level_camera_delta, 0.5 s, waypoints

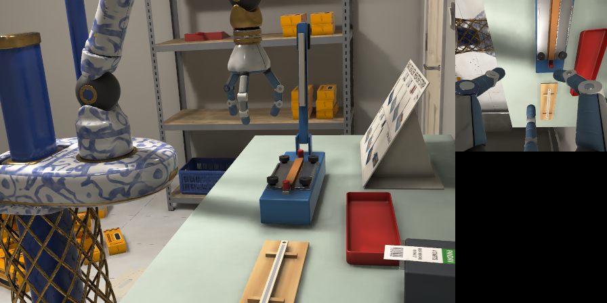R 34 252 1164, -1 100 0, 68 1 -73, 88, tips 0 -57 147, 43 25 147, -43 25 147. Base. Camera 1367, -2 28 96, 100 7 0

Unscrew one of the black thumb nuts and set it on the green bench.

R525549508499628499460t500518500i480489500m520489500 B500500500
